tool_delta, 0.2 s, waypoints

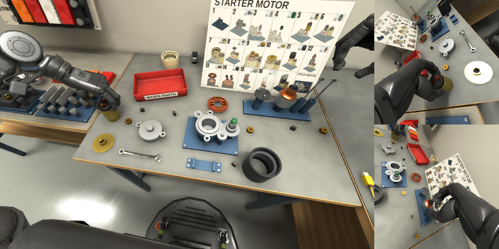R 339 203 269, 0 100 0, -64 0 77, 23, tips 15 27 125, 23 66 126, 6 66 126, -10 40 66, -22 39 59. L -287 383 327, 0 100 0, -100 0 -6, 39, tips 14 -19 124, 25 -73 125, 9 -74 125, -10 -40 60, -21 -39 54. Base. Camera 1266, -2 84 54, 100 3 0

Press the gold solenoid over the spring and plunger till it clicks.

R500500500500500500499t500499500i500500500m500501500r500500500l500500500 L500500494500500499485t507448474i495529491m497528489r500499498l500500499 B500500500
